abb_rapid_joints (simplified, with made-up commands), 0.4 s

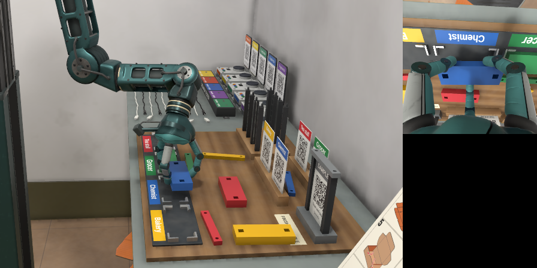R joints 21 4 91 -40 -98 -88, 347 -179 65, 0 0 -100, 47 88 0, 63, tips 0 -39 152, 33 19 152, -37 22 153. Torso joints 811. Base. Camera 202 -1348 633, 16 92 -36, 99 -16 5
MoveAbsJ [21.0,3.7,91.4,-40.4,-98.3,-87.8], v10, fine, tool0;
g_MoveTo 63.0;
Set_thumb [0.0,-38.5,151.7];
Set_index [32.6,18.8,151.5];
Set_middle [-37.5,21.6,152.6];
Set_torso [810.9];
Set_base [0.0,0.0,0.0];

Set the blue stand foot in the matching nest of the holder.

MoveAbsJ [23.7,2.5,90.0,-40.2,-96.2,-86.2], v60, fine, tool0;
g_MoveTo 48.2;
Set_thumb [0.0,-28.7,149.0];
Set_index [20.3,11.8,147.8];
Set_middle [-20.1,11.0,148.0];
